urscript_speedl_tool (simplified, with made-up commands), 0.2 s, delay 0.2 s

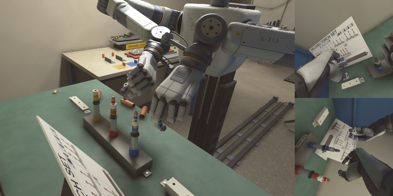R -44 273 522, -74 60 -30, 36 -2 -93, 12, tips 15 28 124, 15 66 126, 7 44 73, -10 41 66, -22 40 58. L 63 273 392, -1 100 0, 66 1 75, 22, tips 15 -28 124, 24 -65 125, 6 -65 125, -10 -40 66, -21 -39 59. Base. Camera 502, 3 48 88, 100 -7 0

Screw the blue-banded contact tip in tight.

right: speedl(in_tool([-0.063, -0.238, 0.075, -0.02, 0.80, -0.03]), a=5)
right: rq_move(224)
right: set_thumb([0.000, 0.000, 0.000])
right: set_index([0.000, 0.000, 0.000])
right: set_middle([0.000, 0.000, 0.000])
right: set_ring([0.000, 0.000, 0.000])
right: set_little([-0.002, -0.005, 0.004])
left: speedl(in_tool([0.069, 0.028, 0.000, 0.00, -0.02, -1.12]), a=5)
left: rq_move(196)
left: set_thumb([0.000, 0.000, 0.000])
left: set_index([0.000, 0.000, 0.000])
left: set_middle([0.000, 0.000, 0.000])
left: set_ring([0.000, 0.000, 0.000])
left: set_little([0.000, 0.000, 0.000])
set_base([0.000, 0.000, 0.00])
